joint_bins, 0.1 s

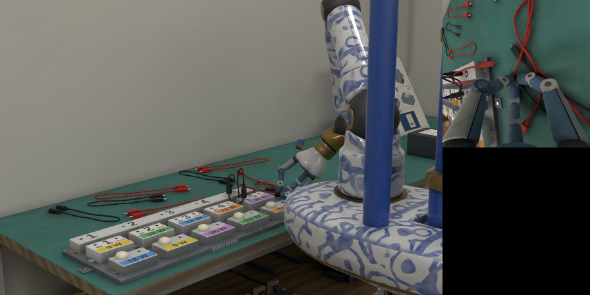R joints 34 44 -11 128 87 50 12, 430 -127 14, 50 46 -74, -54 -50 -68, 8, tips 0 -13 147, 12 3 145, -11 2 146. Torso joints 491. Base. Camera -800 1243 599, 71 -66 -24, -68 -73 -2

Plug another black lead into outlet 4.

128 128 128 128 128 128 128 24 128 129 127 128 128 128 129 127 127 128 128 128 128
